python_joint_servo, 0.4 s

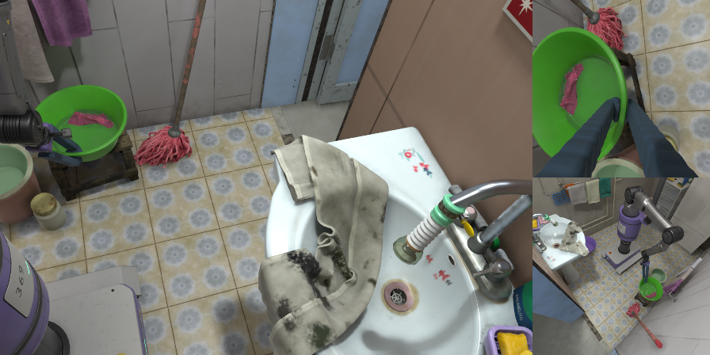R joints -77 86 119 2 -51 -91, 175 592 321, 12 42 -90, -20 -87 -44, 2. Torso joints 85. Camera 403 -392 1580, 25 50 -83, 95 -30 10
arm.servo_j([-1.344, 1.498, 2.083, 0.027, -0.895, -1.585])
arm.gripper.move(0.002)
torso.move(0.085)

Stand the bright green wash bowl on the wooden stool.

arm.servo_j([-1.355, 1.547, 2.054, 0.027, -0.945, -1.578])
arm.gripper.move(0.000)
